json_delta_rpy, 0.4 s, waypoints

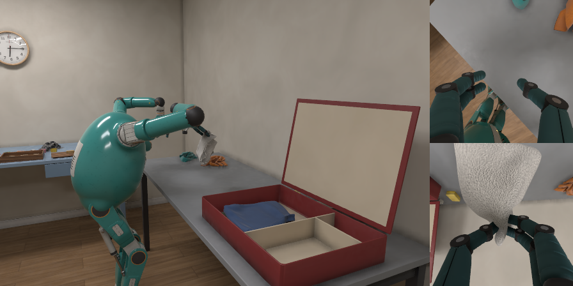R 485 -153 318, 76 -2 -65, 2 100 0, 6, tips 0 -10 143, 12 15 145, -12 11 145. L 368 364 247, 7 5 -100, 75 -66 2, 54, tips 0 36 146, 12 -35 147, -12 -35 146. Base. Camera -251 -1803 608, 42 89 -18, 90 -43 0

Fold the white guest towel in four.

{"right": {"position": {"x": 0.0, "y": 2.7, "z": 1.9}, "rotation": {"roll": 0.2, "pitch": 0.0, "yaw": 7.0}, "grip": 0.00, "thumb": {"thumb_x": 0.0, "thumb_y": 20.0, "thumb_z": -11.0}, "index": {"index_x": 0.0, "index_y": -17.0, "index_z": -7.0}, "middle": {"middle_x": 0.0, "middle_y": -17.0, "middle_z": -7.9}}, "left": {"position": {"x": 8.9, "y": -21.4, "z": 2.7}, "rotation": {"roll": -6.2, "pitch": 2.3, "yaw": 2.2}, "thumb": {"thumb_x": 0.0, "thumb_y": -0.1, "thumb_z": 0.0}, "index": {"index_x": 0.0, "index_y": 0.0, "index_z": 0.1}, "middle": {"middle_x": 0.0, "middle_y": 0.2, "middle_z": 0.1}}, "base": {"forward": 0.0, "left": 0.1, "turn_left": 0.0}}
